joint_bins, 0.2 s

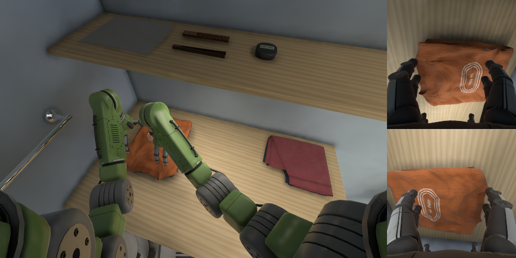R joints -42 16 30 70 113 150 -7, 467 118 150, 9 -3 -100, -96 26 -10, 126, tips 18 -74 147, 18 74 147, -18 74 146, -18 -74 146. L joints 13 -6 56 65 125 145 -85, 521 291 152, 9 -3 -100, 96 -26 10, 126, tips 19 74 146, 18 -74 146, -18 -74 146, -18 74 146. Torso joints 740. Base. Head 0 54. Camera 106 2 797, 58 0 -81, 0 -100 0

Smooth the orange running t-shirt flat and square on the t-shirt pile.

126 127 129 129 126 130 128 255 128 128 128 128 128 128 128 128 128 128 128 128 129 124 131 130 126 130 125 255 128 128 128 128 128 128 128 128 128 128 128 128 128 128 128 128 128 128
